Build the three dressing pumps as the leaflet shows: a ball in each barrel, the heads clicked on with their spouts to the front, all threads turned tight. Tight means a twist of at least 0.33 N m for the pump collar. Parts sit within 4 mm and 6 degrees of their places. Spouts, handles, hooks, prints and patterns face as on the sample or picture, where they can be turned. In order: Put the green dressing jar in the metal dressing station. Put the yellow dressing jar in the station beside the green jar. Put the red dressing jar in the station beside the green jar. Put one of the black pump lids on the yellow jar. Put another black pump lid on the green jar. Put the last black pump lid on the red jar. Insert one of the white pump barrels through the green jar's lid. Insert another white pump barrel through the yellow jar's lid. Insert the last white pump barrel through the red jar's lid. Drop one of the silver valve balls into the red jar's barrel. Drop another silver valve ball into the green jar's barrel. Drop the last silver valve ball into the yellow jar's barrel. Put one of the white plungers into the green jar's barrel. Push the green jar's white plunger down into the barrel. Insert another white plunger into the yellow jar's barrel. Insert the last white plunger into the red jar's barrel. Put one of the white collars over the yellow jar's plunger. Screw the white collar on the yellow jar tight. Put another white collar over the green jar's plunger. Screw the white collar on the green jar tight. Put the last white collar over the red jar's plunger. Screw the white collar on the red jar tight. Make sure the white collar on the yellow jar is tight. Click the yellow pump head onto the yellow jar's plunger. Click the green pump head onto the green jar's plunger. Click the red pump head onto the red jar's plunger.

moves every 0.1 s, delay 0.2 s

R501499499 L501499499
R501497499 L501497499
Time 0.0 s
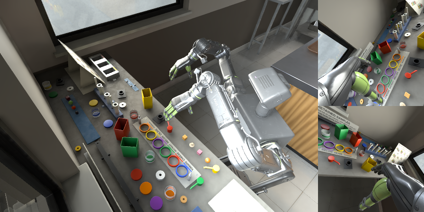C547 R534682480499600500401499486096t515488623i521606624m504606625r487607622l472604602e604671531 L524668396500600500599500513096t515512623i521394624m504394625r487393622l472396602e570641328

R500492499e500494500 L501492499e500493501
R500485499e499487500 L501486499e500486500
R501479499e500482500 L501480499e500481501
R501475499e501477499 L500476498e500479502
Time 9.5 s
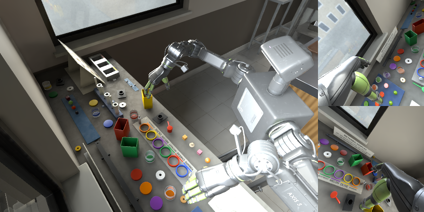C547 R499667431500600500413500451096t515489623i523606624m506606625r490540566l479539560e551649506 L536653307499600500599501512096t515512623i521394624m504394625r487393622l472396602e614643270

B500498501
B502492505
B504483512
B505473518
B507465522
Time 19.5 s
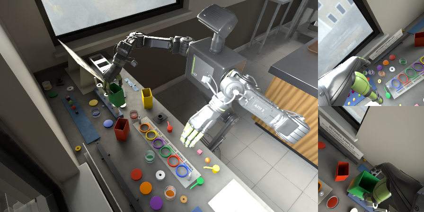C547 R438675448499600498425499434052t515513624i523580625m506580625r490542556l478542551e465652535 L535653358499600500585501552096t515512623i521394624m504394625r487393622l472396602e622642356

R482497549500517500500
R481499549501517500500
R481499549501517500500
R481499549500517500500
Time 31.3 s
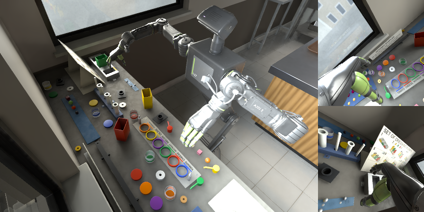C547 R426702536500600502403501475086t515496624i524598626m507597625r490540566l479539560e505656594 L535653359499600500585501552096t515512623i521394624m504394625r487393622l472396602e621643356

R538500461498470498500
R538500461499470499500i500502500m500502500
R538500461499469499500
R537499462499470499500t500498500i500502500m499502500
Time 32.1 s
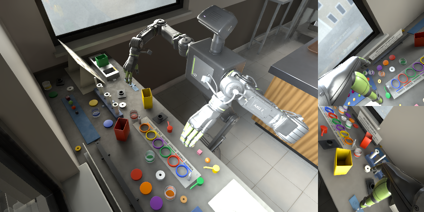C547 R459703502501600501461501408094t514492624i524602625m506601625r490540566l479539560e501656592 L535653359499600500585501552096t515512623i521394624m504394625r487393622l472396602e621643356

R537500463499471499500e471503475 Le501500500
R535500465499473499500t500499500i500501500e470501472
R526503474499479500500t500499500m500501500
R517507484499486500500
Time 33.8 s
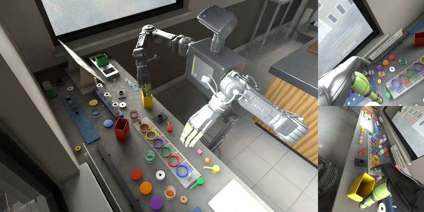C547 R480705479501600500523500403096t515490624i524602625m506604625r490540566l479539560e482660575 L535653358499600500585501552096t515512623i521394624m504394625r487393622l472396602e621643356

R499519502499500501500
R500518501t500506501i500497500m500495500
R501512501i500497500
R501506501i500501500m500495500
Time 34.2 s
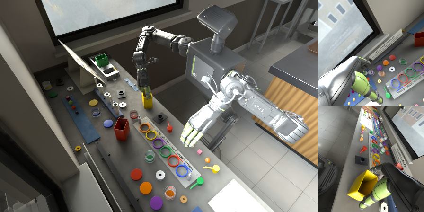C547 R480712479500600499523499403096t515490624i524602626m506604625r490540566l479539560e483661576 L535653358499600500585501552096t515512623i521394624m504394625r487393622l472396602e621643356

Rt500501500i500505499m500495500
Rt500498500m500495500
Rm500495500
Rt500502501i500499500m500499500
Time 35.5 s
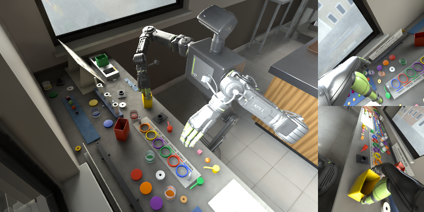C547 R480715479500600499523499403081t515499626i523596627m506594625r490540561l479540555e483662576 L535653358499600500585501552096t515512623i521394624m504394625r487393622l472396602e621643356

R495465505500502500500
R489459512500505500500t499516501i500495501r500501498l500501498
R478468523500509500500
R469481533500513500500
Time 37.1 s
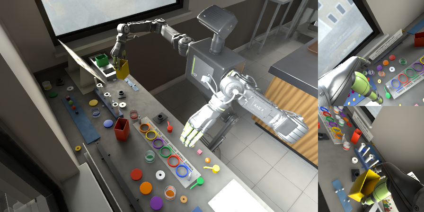C547 R433689527500600500456500410081t515500626i524597627m506594625r490542556l478542551e501656592 L535653359499600500585501552096t515512623i521394624m504394625r487393622l472396602e621643356

R464490538501516501500
R464490537501516501500
R464493537501516500500
R466499534501515501500
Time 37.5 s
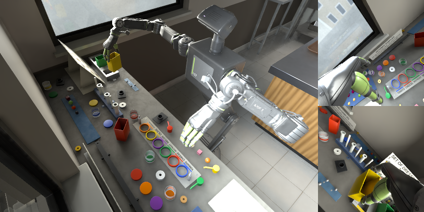C547 R417686544499600500435499424081t515500626i524597627m506594625r490542556l478542551e498656590 L535653359499600500585501552096t515512623i521394624m504394625r487393622l472396602e621643356

R478519523501510501500
R490537511500505501500
R498537504
R501526501
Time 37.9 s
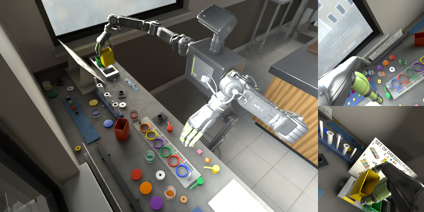C547 R403688558500600500421500439081t515500626i524597627m506594625r490542556l478542551e492657586 L535653359499600500585501552096t515512623i521394624m504394625r487393622l472396602e621643356

R502513499
hold
hold
hold
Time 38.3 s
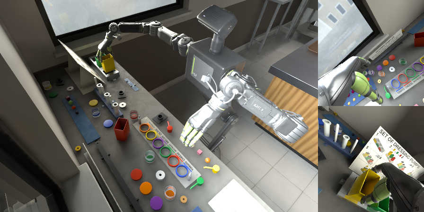C547 R402701559499600500420499440081t515500626i524597627m506594625r490542556l478542551e494658587 L535653359499600500585501552096t515512623i521394624m504394625r487393622l472396602e621643356

hold
hold
R502497499
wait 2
R502498499
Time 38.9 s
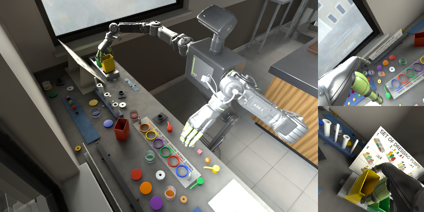C547 R402701559499600500420499440081t515500626i524597627m506594625r490542556l478542551e494658587 L535653359499600500585501552096t515512623i521394624m504394625r487393622l472396602e621643356

hold
hold
R500502500
R500506500499501501500
R500505499
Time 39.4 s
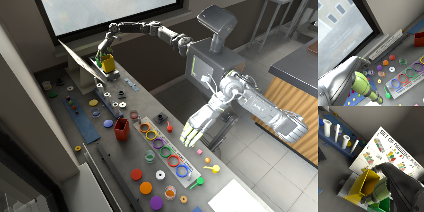C547 R402701559499600500420499440081t515500626i524597627m506594625r490542556l478542551e494658587 L535653359499600500585501552096t515512623i521394624m504394625r487393622l472396602e621643356

R501501499499500500500
R502501499
R502502500
R501502500
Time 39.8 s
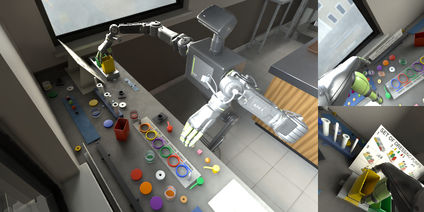C547 R402703559499600499420498441081t515500626i524597627m506594625r490542556l478542551e494658587 L535653359499600500585501552096t515512623i521394624m504394625r487393622l472396602e621643356

R501502500
R502501499
hold
R501498500
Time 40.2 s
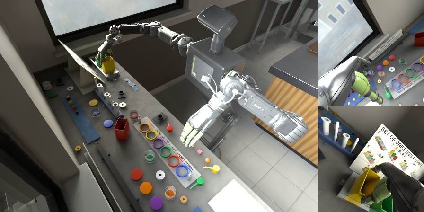C547 R402705559499600499420498440081t515500626i524597627m506594625r490542556l478542551e494658587 L535653359499600500585501552096t515512623i521394624m504394625r487393622l472396602e621643356

hold
R501499500
R502504500t501515502i500496501m499488500r499501500
R502510499
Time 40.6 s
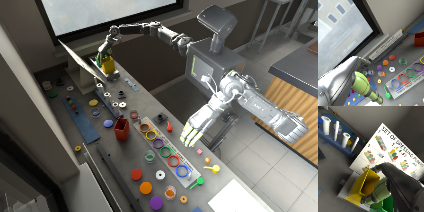C547 R402705559499600499420498440081t515500626i524597627m506594625r490542556l478542551e494658587 L535653359499600500585501552096t515512623i521394624m504394625r487393622l472396602e621643356

R502514500
R501515500
R501511500
R501506499
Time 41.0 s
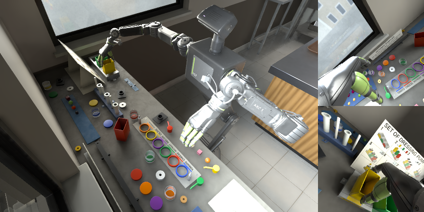C547 R402710559499600499420498440082t516499626i524598627m505594626r490543556l478542551e494659587 L535653359499600500585501552096t515512623i521394624m504394625r487393622l472396602e621643356

R502502499t499515501
hold
hold
R501498500
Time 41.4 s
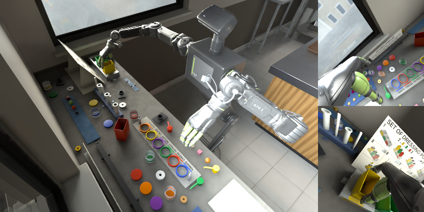C547 R402714559499600499420498440081t515499626i524598627m505594626r490543556l478542551e494659587 L535653359499600500585501552096t515512623i521394624m504394625r487393622l472396602e621643356

hold
Rt499511501i500496501m500491500
Rt500504500i500499500m500497500
R502497500t500499500i500501500m500501500
Rt500497500i500503499m500503500
Rt500497500i500503499m500504500
R501498500
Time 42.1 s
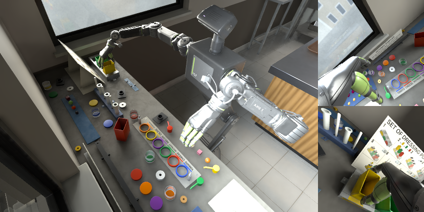C547 R402714559499600499420498440083t515498625i524598626m506594626r490543556l478542551e494659587 L535653359499600500585501552096t515512623i521394624m504394625r487393622l472396602e621643356

hold
Rt501502501
Rt501503501i500502499
R502497500i500503499
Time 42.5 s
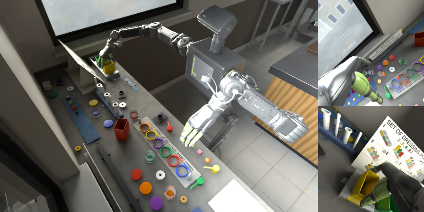C547 R402713559499600499420498440091t515493624i524600626m506598626r490543556l478542551e494659587 L535653359499600500585501552096t515512623i521394624m504394625r487393622l472396602e621643356

R502488500
R502478497t500504501m500499500
R506471485500502500500t500504501
R511471471500505500500t500505501i500501500m500498500
R514478458500507500500t500503501i500501500m499500500
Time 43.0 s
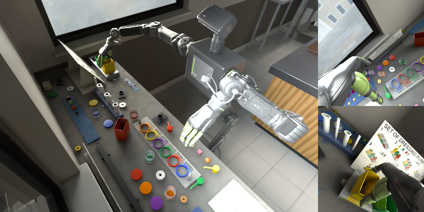C547 R402708558499600499419498441090t515495625i523601626m506598626r490543556l478542551e494659587 L535653359499600500585501552096t515512623i521394624m504394625r487393622l472396602e621643356

R517488451500508500500t500495499i500501499m501504500r500497510l501497509
R517493449500509500500t500495499r500498507l501498507
R518494450500509500500i500500499m501502500r500499508l501498507
R518493450500509500500t500502501i500503499m500497500r500500503l500500502
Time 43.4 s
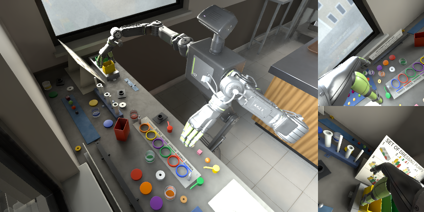C547 R408700539498600499414498450089t515495625i523599626m506599626r490540561l479539555e495658588 L535653359499600500585501552096t515512623i521394624m504394625r487393622l472396602e621643356

R517492450500509500500t500501500i501503499m500499500l500500502
R517492450500509500500t500502501i501505499m500499500
R518493450500508500500t500508502i500501500m500497500r500500498l500501498e477504477
R518493450499508500500t500500499i500502498m500499499r501500500l501500500e476503473
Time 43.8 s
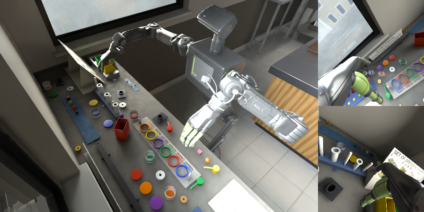C547 R415697517498600500408498462088t515495625i523597627m506599626r490540566l478539559e490660583 L535653359499600500585501552096t515512623i521394624m504394625r487393622l472396602e621643356

R517494450499509499500t500499499i500501499m500499500r500500501e474505467
R517496450500509499500e473504462
R518497450500509500500t500499499
R518497450500509500500
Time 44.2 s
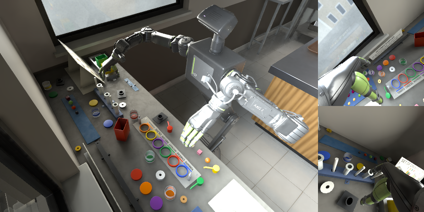C547 R422695494499600499403499474084t515497625i523596627m506597625r490540566l479539559e480662572 L535653358499600500585501552096t515512623i521394624m504394625r487393622l472396602e621643356

R518498450500508500500i500506498
R517499450500508500500t500505501i500505499m500497500r500500499l500500499
R517500451500508500500t500502500i501504498m500498500r501500500l499500500
R517501451500508500500t500501500r501500500l500500501e490500446
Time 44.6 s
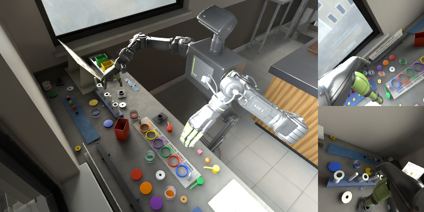C547 R429695472499600499401499487084t515497624i523596627m506597626r490540566l479539560e469663552 L535653358499600500585501552096t515512623i521394624m504394625r487393622l472396602e621643356

R517502451500509500500i500496499m500499500r500500501l500500501e494499444
R517503451500509501500t500503501i500505499m500498500r499500500l501500500e498498443
R518507451500508500500t500501500i500504498
R517508452500508500500i500500499
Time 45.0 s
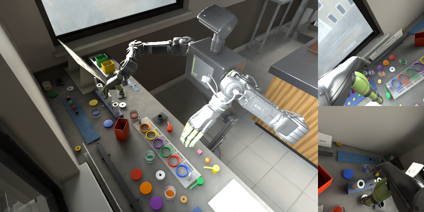C547 R436696450500600500400500500081t515499625i523595627m506595626r490540566l479539560e464664528 L535653358499600500585501552096t515512623i521394624m504394625r487393622l472396602e622643356

R516509452500508500500t500500499i500492499m500499499
R516510453500508501500t500502500i500504499m500497500e516499447
R516511457499507501500t500501500i500506498m500499500e518493450
R512511468499506500500i500501499e516494463
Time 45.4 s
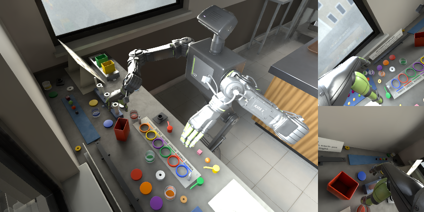C547 R443700427500600501401500513077t515501624i523593627m506593625r490540566l479539560e467665503 L535653358499600500585501552096t515512623i521394624m504394625r487393622l472396602e621643356

R507511481499504500500i500498499
R503507493i500497499
Ri500497500
Rt500502500i500499500m500499500
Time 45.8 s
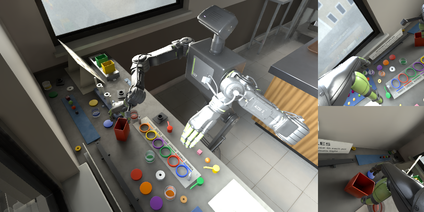C547 R448706414500600500402500521077t515502625i523596626m506592625r490540566l479539560e474663487 L536653358499600500585501552096t515512623i521394624m504394625r487393622l472396602e621643356

Rt500507501i500498501m500496500r500500498l500500499
Rt500501500i500499500m500499500r501500500l500500499
Rt500497500i500498500m500502500l500500501
Rr500500501l500500501
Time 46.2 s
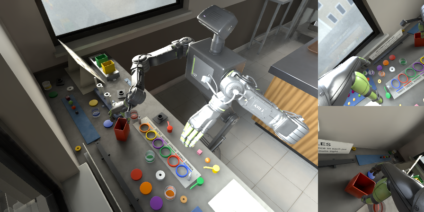C547 R448705414500600500402500521071t515505625i523594626m506590625r490540565l479539559e474663486 L535653358499600500585501552096t515512623i521394624m504394625r487393622l472396602e621643356

R500500502
R499500503
hold
hold
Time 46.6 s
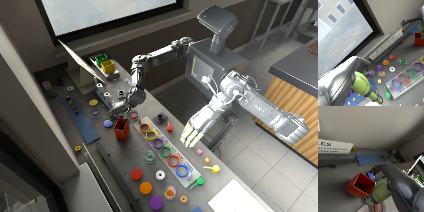C547 R448706414500600500402500521076t515501625i523592626m506592625r490540566l479539560e474663486 L535653358499600500585501552096t515512623i521394624m504394625r487393622l472396602e621643356

hold
R500507500
R500515500500501499500
R500518501
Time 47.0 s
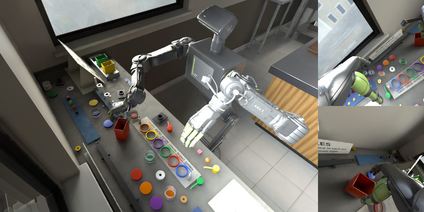C547 R447706415500600500402500521076t515501625i523592626m506592625r490540566l479539560e474664487 L535653358499600500585501552096t515512623i521394624m504394625r487393622l472396602e621643356

R500516501t500503500i500496500m500495500
R500512502
R500506502m500495500
Rt500502500i500496500m500495500
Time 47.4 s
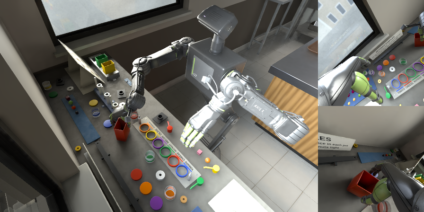C547 R447714414501600500402501521072t515503625i523590626m506590625r490540566l479539560e475668486 L535653358499600500585501552096t515512623i521394624m504394625r487393622l472396602e621643356

Rt500502500m500495500
Rt500503500i500496500m500495500
Ri501496500m500495500
Rt500503500m500495500
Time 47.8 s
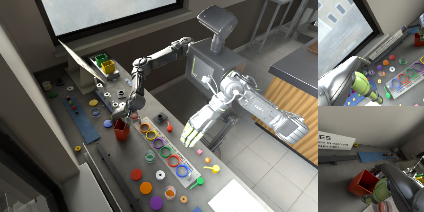C547 R447715414501600500402501521065t515505625i523586626m506584625r490540566l479539560e475669486 L535653358499600500585501552096t515512623i521394624m504394625r487393622l472396602e621643356

Ri500496500m500501500
Rt500503500i500495500m500502500
Rt500503500i500495500
Rt500503500i500495500
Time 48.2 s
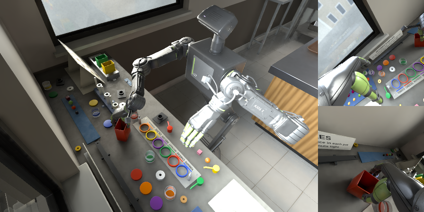C547 R447715414501600500402501521058t515508625i524581626m506581625r490540566l479539560e475669486 L535653358499600500585501552096t515512623i521394624m504394625r487393622l472396602e621643356

Ri500498500m500497500l500500499
Rt501511499i499495499m500494499r500501498l500500498
Rt501519498i499491498m500491498r500500497l501500497
R501497502t501520498i499490498m500492498r500500497
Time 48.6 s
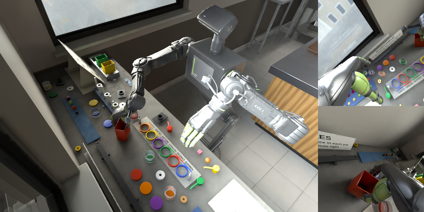C547 R447715414501600500402501521056t515509625i524579626m506581625r490540566l478539559e475669486 L535653358499600500585501552096t515512623i521394624m504394625r487393622l472396602e621643356

R501489502t501521497i499487498m500489498r500500497l501501497
R500478502r500500497
R499464504r500500497l501500498
R497454508499501500500r500500497l500500498e496474502
